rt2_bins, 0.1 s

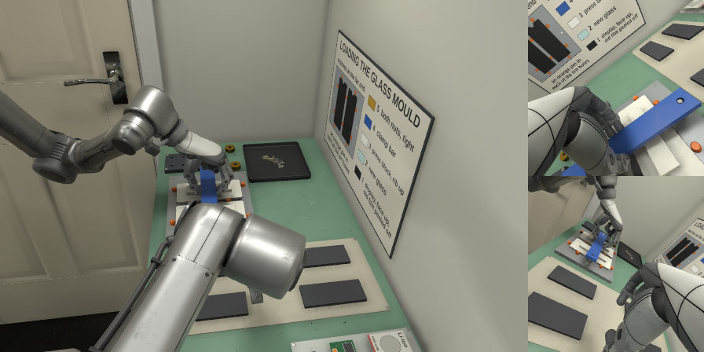R 623 -73 93, 2 12 -99, 17 98 12, 24, tips 15 23 122, 17 79 123, 7 47 80, -11 43 71. L 556 235 43, 0 0 -100, -100 0 0, 31, tips 15 -26 134, 26 -74 135, 7 -73 135, -11 -47 60. Base. Camera 556 -504 611, 14 80 -58, 99 -16 2

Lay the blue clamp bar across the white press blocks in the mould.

0 128 128 128 128 128 128 194 128 128 128 128 128 128 128 128 128 128 128 128 127 128 127 128 128 128 215 128 128 128 128 128 128 128 128 128 128 128 128 128 128 128
